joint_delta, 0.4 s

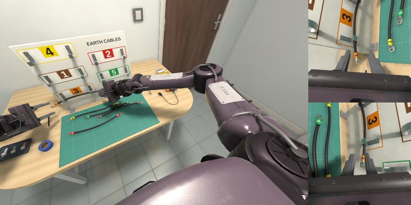R joints 84 32 -101 84 -13 -13 -156, 699 14 115, 68 56 -47, 57 -1 82, 23. L joints 89 62 -109 81 -9 19 -166, 699 280 116, 68 -56 -47, -57 -1 -82, 43. Torso joints 619. Base. Camera 127 -35 566, 59 -31 -74, -46 -89 0

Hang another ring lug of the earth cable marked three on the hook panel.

R527619505700470427520537 L551655499667444481468518 T498 B500500500
